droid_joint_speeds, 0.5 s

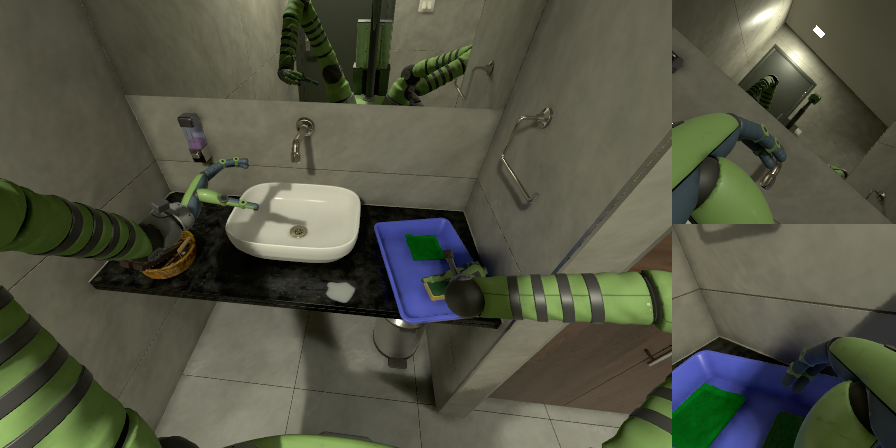R joints 51 47 65 140 48 -83 -7, 581 -248 900, 59 25 -77, 40 -92 0, 118, tips 15 -26 142, 23 108 144, 6 108 144. L joints 5 9 -22 129 -62 -64 93, 598 281 1155, 48 -87 -12, -86 -43 -29, 118, tips 15 27 141, 23 -110 144, 6 -110 144. Torso joints 427. Camera 55 9 1546, 73 8 -68, 11 -99 0

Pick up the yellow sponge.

[-0.08, 0.28, -0.29, -0.08, -0.32, -0.22, 0.27, 0.07, 0.000, 0.015, 0.003, 0.000, -0.010, 0.001, 0.000, -0.005, 0.000, 0.00, 0.00, 0.00, 0.00, 0.00, 0.00, 0.00, 0.00, 0.000, 0.000, 0.000, 0.000, 0.000, 0.000, 0.000, 0.000, 0.000, -0.001]
